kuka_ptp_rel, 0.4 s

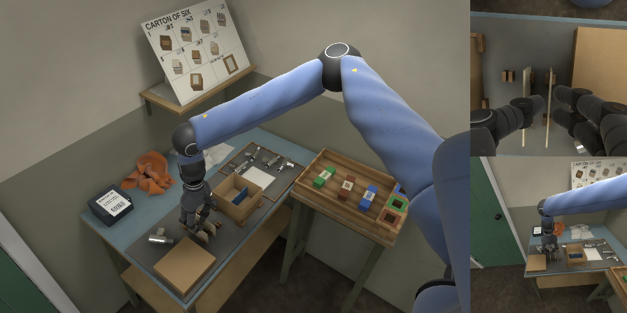R joints 99 27 -114 103 -69 4 60, 742 -100 113, 0 0 -100, -26 97 0, 9, tips 0 -16 176, 15 15 178, -15 15 178. Torso joints 755. Base. Camera 147 194 988, 60 -45 -67, -60 -80 0

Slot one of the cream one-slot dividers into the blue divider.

PTP_REL {A1 -2.18, A2 -0.59, A3 -0.46, A4 -1.31, A5 1.04, A6 -1.66, A7 -0.63}
GRIP(9.1)
SET_base({forward 0.0, left 0.0, turn_left 0.04})
